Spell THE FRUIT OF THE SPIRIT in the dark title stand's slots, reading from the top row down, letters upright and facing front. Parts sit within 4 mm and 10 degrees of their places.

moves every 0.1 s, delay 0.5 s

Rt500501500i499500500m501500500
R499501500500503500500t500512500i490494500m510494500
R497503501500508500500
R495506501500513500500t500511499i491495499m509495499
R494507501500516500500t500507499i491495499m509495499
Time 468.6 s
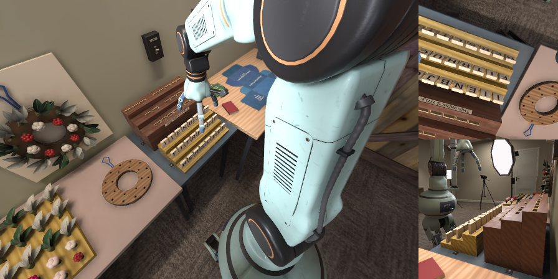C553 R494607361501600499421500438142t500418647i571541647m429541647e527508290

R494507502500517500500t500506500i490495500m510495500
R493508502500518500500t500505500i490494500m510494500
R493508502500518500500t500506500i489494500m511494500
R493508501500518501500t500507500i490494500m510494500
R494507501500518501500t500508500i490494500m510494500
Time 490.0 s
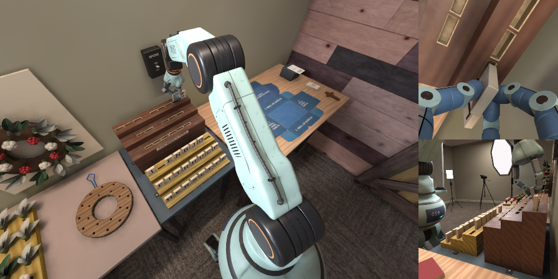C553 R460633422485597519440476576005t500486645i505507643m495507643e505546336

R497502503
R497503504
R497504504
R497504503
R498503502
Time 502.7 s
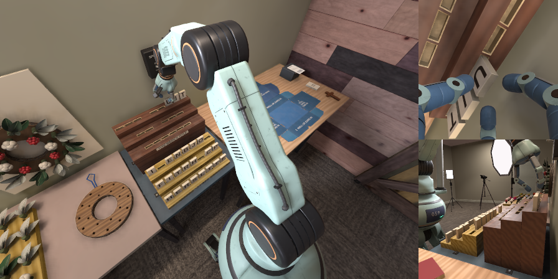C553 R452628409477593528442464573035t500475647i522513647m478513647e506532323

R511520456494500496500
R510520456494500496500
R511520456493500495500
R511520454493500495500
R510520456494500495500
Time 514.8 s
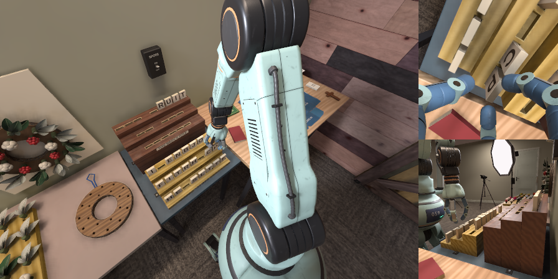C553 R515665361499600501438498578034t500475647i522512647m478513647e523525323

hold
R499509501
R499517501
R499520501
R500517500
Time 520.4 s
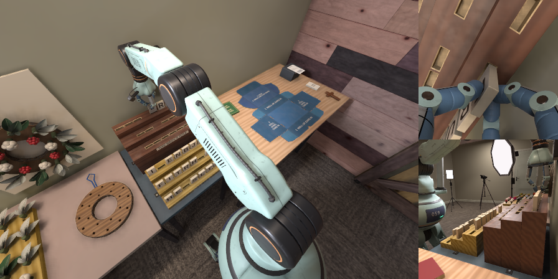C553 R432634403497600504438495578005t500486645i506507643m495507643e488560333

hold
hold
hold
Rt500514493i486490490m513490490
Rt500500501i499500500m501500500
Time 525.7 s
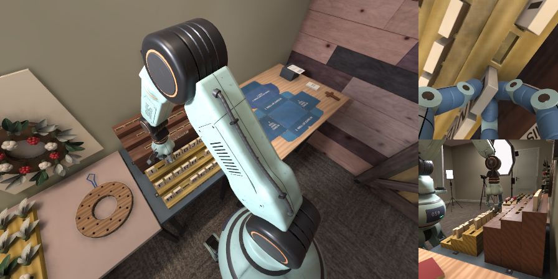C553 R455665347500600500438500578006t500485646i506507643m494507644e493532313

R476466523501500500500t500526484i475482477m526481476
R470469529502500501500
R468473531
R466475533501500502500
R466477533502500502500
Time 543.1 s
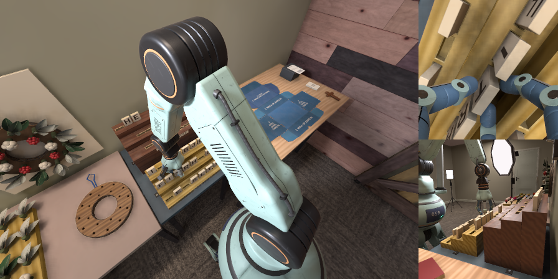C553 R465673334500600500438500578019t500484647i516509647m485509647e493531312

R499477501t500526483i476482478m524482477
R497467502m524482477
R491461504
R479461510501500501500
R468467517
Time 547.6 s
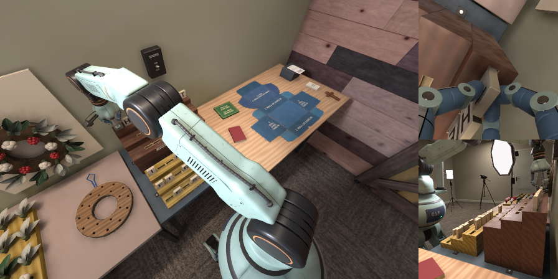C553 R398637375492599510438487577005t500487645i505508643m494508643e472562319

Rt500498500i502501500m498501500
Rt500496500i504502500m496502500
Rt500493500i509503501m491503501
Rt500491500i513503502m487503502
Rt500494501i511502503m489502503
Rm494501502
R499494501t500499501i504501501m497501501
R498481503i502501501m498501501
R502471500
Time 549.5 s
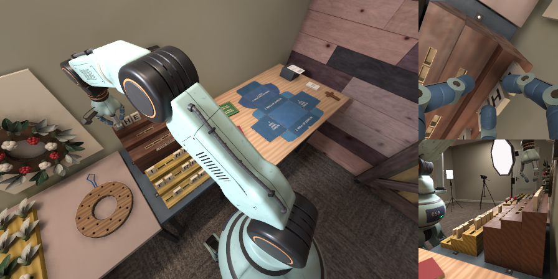C553 R412627363491599511438486578033t500475647i521513647m479513647e486535309

R537528468496500497500
R537528468497500497500
R536527469498500497500
R535528469498500498500
R536529468497500498500
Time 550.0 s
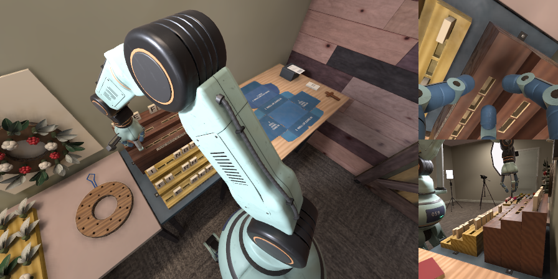C553 R432642345494600507438491578033t500475647i521513647m479513647e494525303

R534528471
R529528475499500499500
R524527478499500499500
R516523485
R510517491
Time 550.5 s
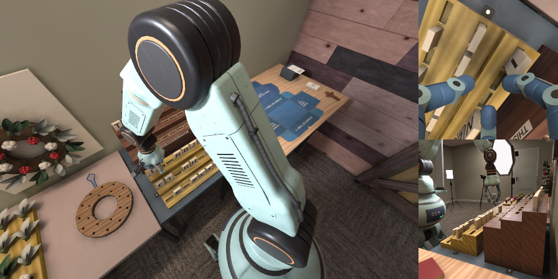C553 R452657327498600502438497578033t500475647i521513647m479513647e496523300

R504507496
hold
hold
hold
R500509500
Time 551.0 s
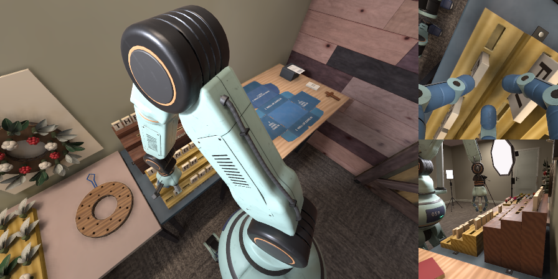C553 R465671315500600500438500579033t500475647i521513647m479513647e491527302

R500518500
R500520500
R500517500
R500510500
R500503500
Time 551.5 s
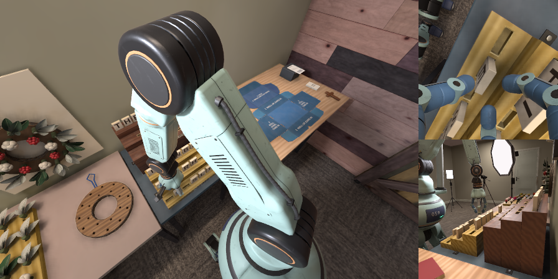C553 R466673314500600500438500579033t500475647i521513647m479513647e490528303

hold
Rt500506500i495497500m505497500
Rt500512500i490494500m510494500
Rt500512500i489494500m511494500
Rt500504498i494496497m506496497
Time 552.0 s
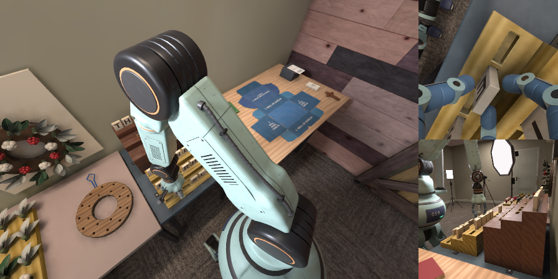C553 R466681314500600500438500579033t500475647i521513647m479513647e485534306

Rt500512493i484490490m516490490
Rt500521487i475484480m525484480
R500498500t500525485i472483477m528483477
R500489500t500526483i477483479m523483479
R500479501t500527483i478482480m522482480
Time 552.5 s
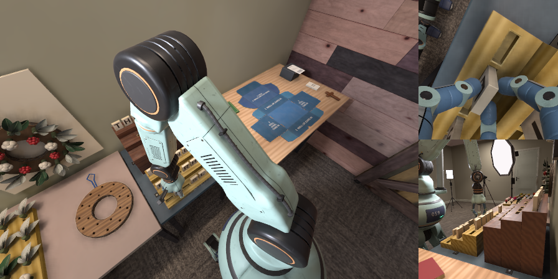C553 R466681314500600500438500579016t500485647i514509648m486509648e485534306

R500467503i476482478m524482478
R500460507t500526484
R500458518
R500459531
R500466541
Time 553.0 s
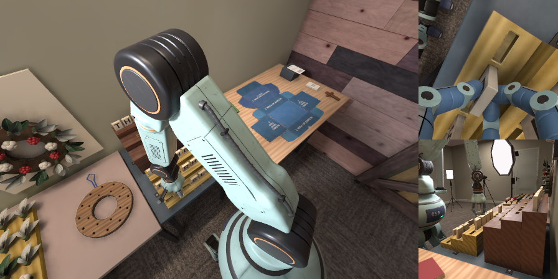C553 R466678314500600500438500579005t500486645i506507643m495507643e488530304

R499475548
R499481553
R499486553
R499487555
R500487553
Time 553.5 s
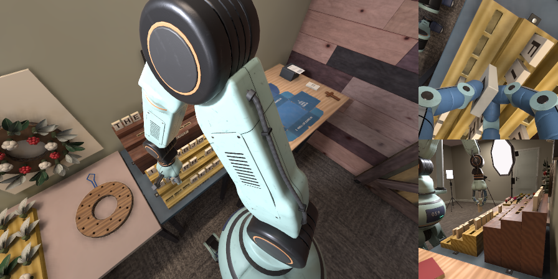C553 R466656325499600500438499579005t500486645i505507643m495507643e504518300

R500487554
R499487554
R499488553
R499488553
R499488555
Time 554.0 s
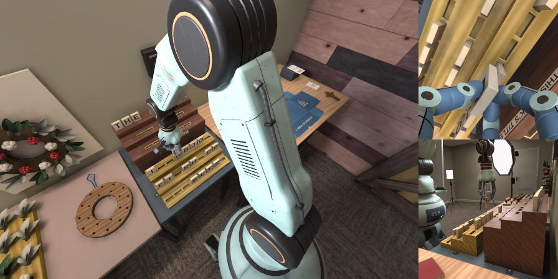C553 R466646356500600499438500579005t500486645i505507643m495507643e506522309

R499490553
R498494550
R496499543
R496504532
R496508521
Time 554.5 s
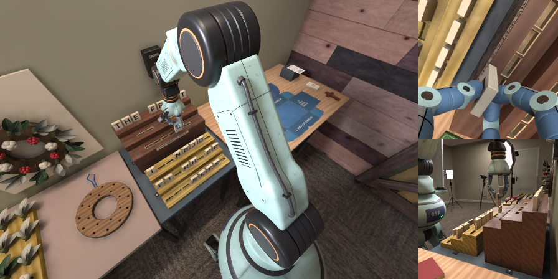C553 R466639383500600499438500579005t500486645i505507643m495507643e505532323

R497506510
R499502503
hold
hold
R500501500
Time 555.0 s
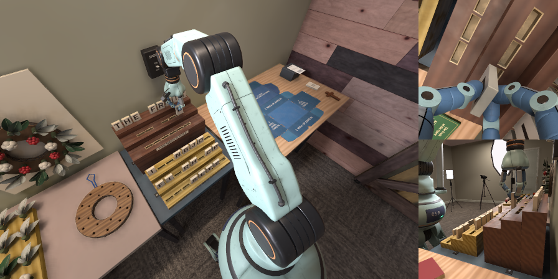C553 R464638406500600499438501579005t500486645i505507643m495507643e503547335

R499503500
R499505500
R500506500
R500506500
R500505500
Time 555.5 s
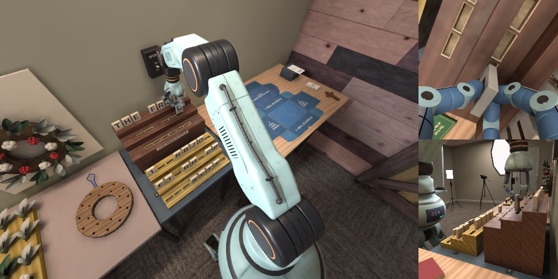C553 R464640408500600500438500579005t500486645i505507643m495507643e503548336

R500506500
R500506500
R500505500
R500505500
hold
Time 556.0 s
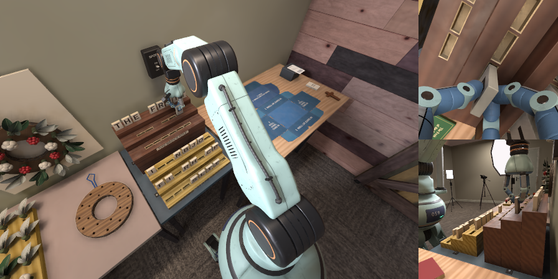C553 R464642408500600500438500579005t500486645i505507643m495507643e502549336

R500501500
hold
hold
Rt500515492i486489489m514489489
Rt500501499i498499499m502499499
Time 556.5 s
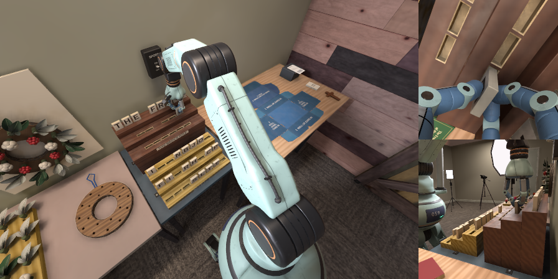C553 R464645408500600500438500579005t500486645i505507643m495507643e502550337

Rt500498500i502501500m498501500
Rt500496500i503502500m497502500
Rt500497500i503502500m497502500
hold
Ri503501501m496501501
Rt500498501i506501502m494501502
R500494501t500495501i510502503m490502503
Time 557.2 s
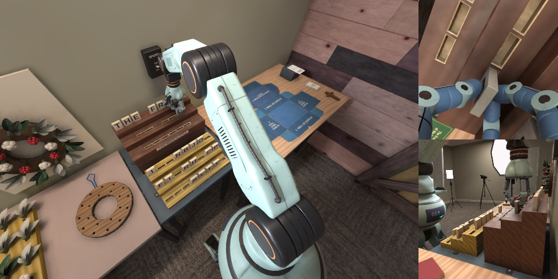C553 R464645408500600500438500579010t500483645i507509643m493509643e502550337

R499481502t500494501i510502503m491502503
R500470499i507502502m493502502
R502467491
R506475479i502501500m498501500
R511491465
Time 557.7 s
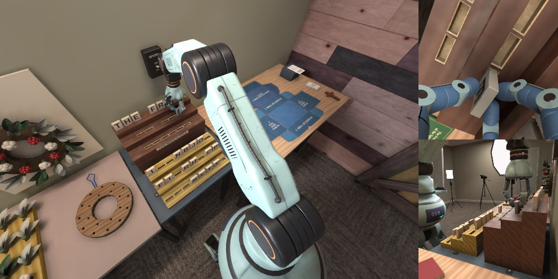C553 R464644408500600500438500579020t500480646i514510645m486510645e502550337

R514507458m499500500
R514517456
R513523457
R514525458
R514524459
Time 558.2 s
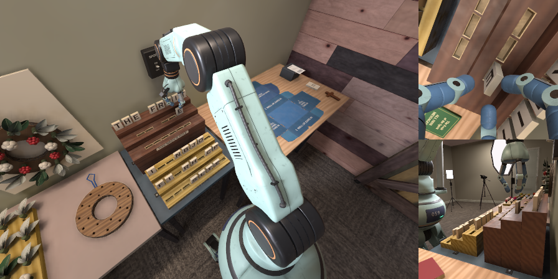C553 R466632399500600500438499579033t500475646i521512646m479512646e505537328

R513525458
R513526459
R514526460
R513527462
R511526467
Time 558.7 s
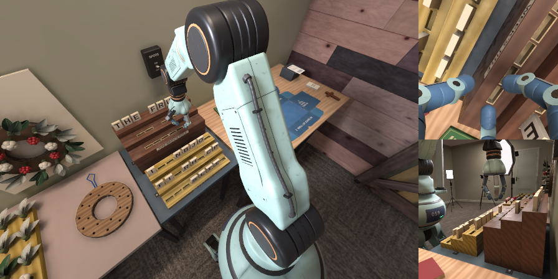C553 R474643375499600501438499579033t500475646i521513646m479512646e509526317

R510524473
R508521481
R505515489
R502507496
hold
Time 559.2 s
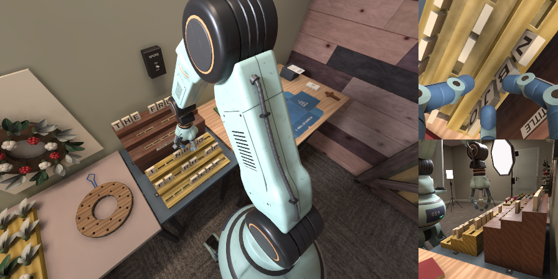C553 R481658354500600500438499579033t500475646i521513646m479512646e508523313

R500500500
hold
R500504500
R500512500
R500518500
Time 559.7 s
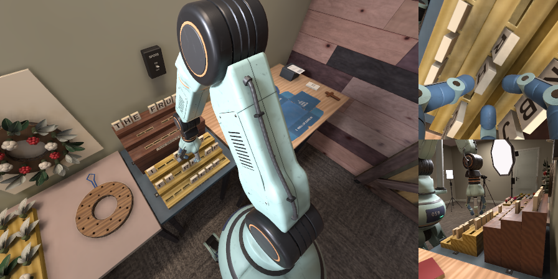C553 R483665348500600500438500579033t500475646i521513646m479512646e507525315

R500519500
R500515500
hold
hold
Rt500504500i497498500m504498500
Rt500512500i490494500m510494500
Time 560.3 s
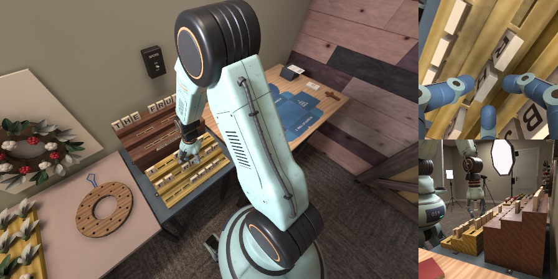C553 R483670348500600500438500579033t500475646i521513646m479512646e504530319

Rm510494500
Rt500505499i496497499m504498499
Rt500510495i487492492m514492492
Rt500520488i476485482m525485481
R500499500t500526483i470482475m531481474
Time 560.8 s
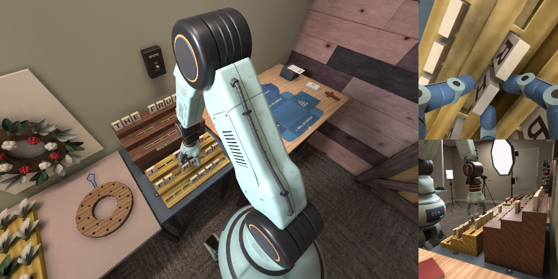C553 R483673348500600500438500579030t500477647i520512646m480512647e503531320

R500492500t500527482i476483479m524482478
R500482500t500528482i479482482m521482481
R499472502t500527483i476483479
R497464505m520480482
R493461513i476482478m520480481
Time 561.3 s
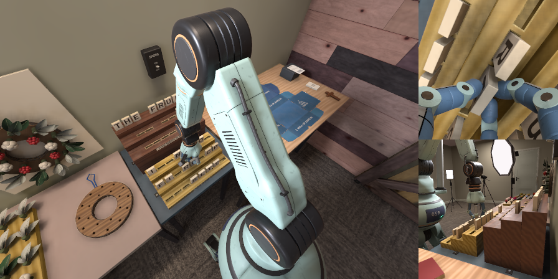C553 R483673348500600500438500579005t500485645i506507642m495507643e503531319

R489461522
R485466529
R482471533i477481477m519479481
R480475537
R480479538
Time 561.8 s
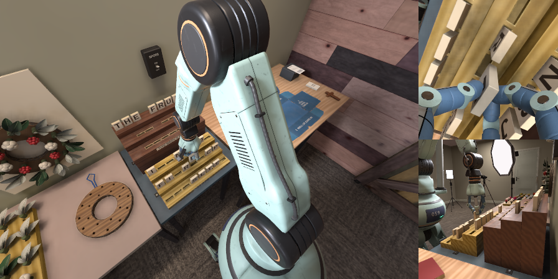C553 R482659350499600500438499579005t500486645i505507642m494507643e509522311

R479481540
R478484541t500526483i478480477m518479482
R478489542
R477494542
R478500539m517478483
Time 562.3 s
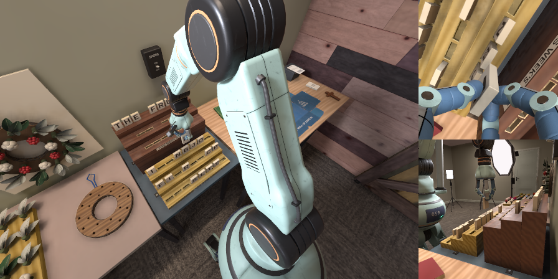C553 R473642368500600500438500579005t500486645i505507642m494507643e509524314

R481506533
R485509526
R490509518
R495505510t501527483i479480477m516479484
hold
